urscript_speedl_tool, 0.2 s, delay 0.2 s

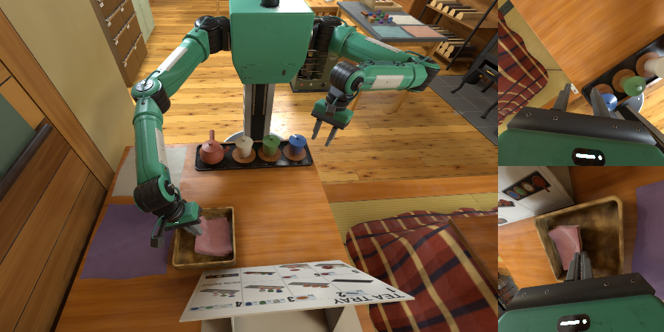R -144 658 294, 35 93 -3, -93 35 -6, 3. L 257 516 564, -10 99 -13, -76 0 64, 40. Base. Camera 725, 2 76 65, 100 -2 0

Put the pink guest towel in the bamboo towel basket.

speedl(in_tool([0.002, 0.039, 0.026, 0.00, 0.00, 0.00]), a=5) # right
rq_move(255) # right
speedl(in_tool([0.000, 0.000, 0.000, 0.00, 0.00, 0.00]), a=5) # left
rq_move(161) # left
set_base([0.000, 0.000, 0.00])
